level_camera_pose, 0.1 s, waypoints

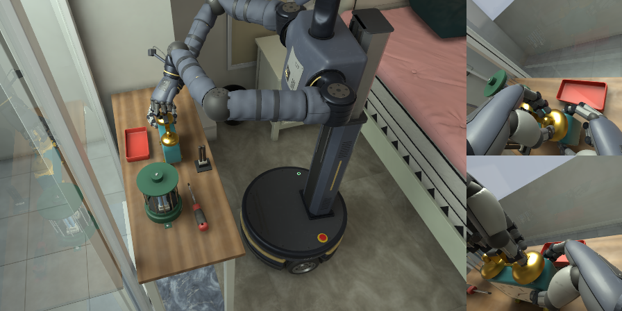R -243 1036 1031, 25 46 -85, -96 0 -29, 52, tips 16 13 124, 24 80 125, 7 80 125, -10 43 56, -22 42 51. L -241 970 1019, -1 100 0, 50 0 87, 20, tips 15 -29 124, 24 -64 125, 6 -64 125, -10 -40 65, -22 -40 58. Base. Camera 1124, 1 77 64, 100 -1 0
R439759508525546415404500471052t500500500i500500500m500500500r500500500l500500500 L440742505499600500550500587020t500500500i500500500m500500500r500500500l500500500 B500500500

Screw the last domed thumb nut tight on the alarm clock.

R439759508526547415404501471038t501530493i499487499m499484496 L440743505500600500551500586011t500495500i500505500m500505500r500500501l501501502
